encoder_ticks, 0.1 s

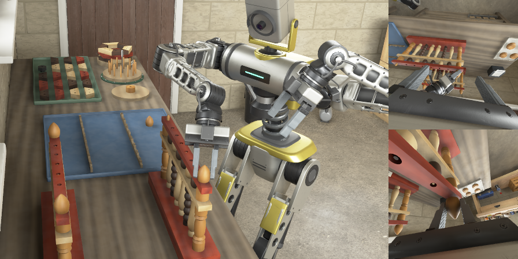R joints 100 -7 -95 67 77 -56 41, 544 189 271, 49 41 -77, -65 76 -1, 31. L joints -16 100 52 122 117 -81 4, 367 274 395, 41 -34 -85, 64 77 0, 110. Torso joints 394. Base. Camera 1392 913 918, -67 -61 -43, -69 72 6
3186,1967,964,2806,2921,1412,2511,31,1862,3189,2636,3432,3374,1126,2088,110,394,0,0,2048

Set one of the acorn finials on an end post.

3179,1968,960,2808,2914,1418,2517,0,1862,3189,2636,3432,3374,1126,2088,110,394,0,0,2048
